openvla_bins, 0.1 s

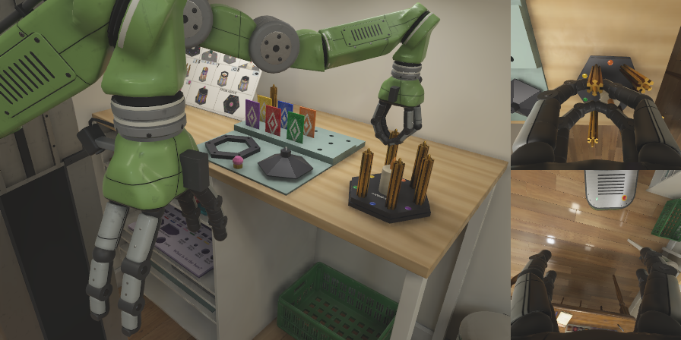R -91 96 410, -1 89 46, 45 -41 79, 126, tips 18 -74 147, 18 74 147, -18 74 147, -18 -74 147. L 323 -73 937, -2 88 48, 73 35 -59, 13, tips 18 13 145, 18 -16 146, -18 -5 142, -18 4 142. Base. Camera 501, 1 -89 -46

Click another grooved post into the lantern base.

128 128 128 128 128 128 255 128 128 128 128 128 128 128 128 128 128 128 128 127 130 129 128 128 128 0 128 128 128 128 128 128 128 128 128 128 128 128 128 128 128
